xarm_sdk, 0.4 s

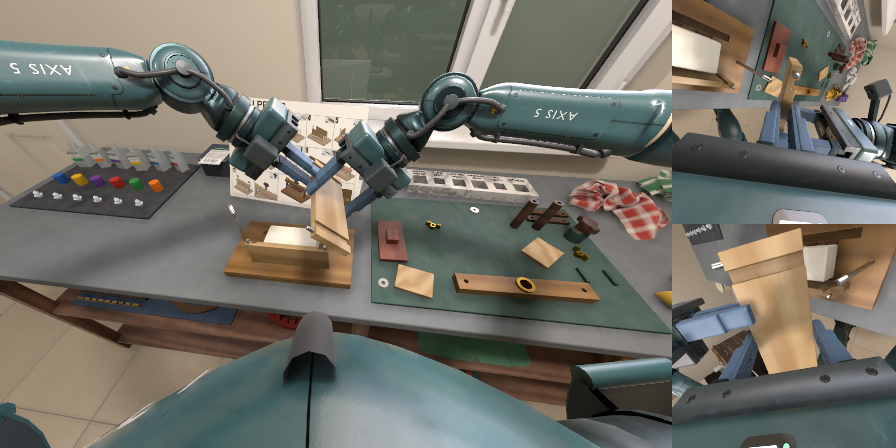R 404 -22 235, 0 71 -71, 0 -71 -71, 69. L 442 8 256, 0 -71 -71, 0 -71 71, 11. Base. Camera 109 -6 481, 69 -6 -72, -8 -100 0
right.set_servo_cartesian([403.8, -21.7, 234.8, -134.9, 0.1, -0.2])
right.set_gripper_position(536)
left.set_servo_cartesian([441.8, 8.0, 256.3, 135.1, -0.4, 0.0])
left.set_gripper_position(88)
base.move(0.0, 0.0, 0.0)

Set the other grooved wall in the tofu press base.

right.set_servo_cartesian([403.9, -20.8, 234.9, -134.9, 0.1, 0.3])
right.set_gripper_position(652)
left.set_servo_cartesian([441.6, 7.5, 257.1, 135.0, -0.4, 0.0])
left.set_gripper_position(0)
